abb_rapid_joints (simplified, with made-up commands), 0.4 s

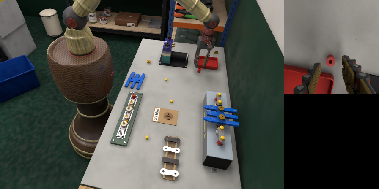R joints -7 44 23 59 0 54 -95, 771 88 870, 0 0 -100, -98 -20 0, 42. Torso joints 222. Base. Camera 562 -970 1623, -11 69 -72, 99 16 0
MoveAbsJ [-6.7,44.4,22.9,58.5,0.2,53.8,-94.9], v10, fine, tool0;
g_MoveTo 42.2;
Set_torso [221.9];
Set_base [0.0,0.0,0.0];

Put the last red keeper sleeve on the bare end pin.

MoveAbsJ [-6.6,47.4,23.3,57.1,0.2,51.8,-95.0], v100, fine, tool0;
Set_base [0.0,0.1,0.0];
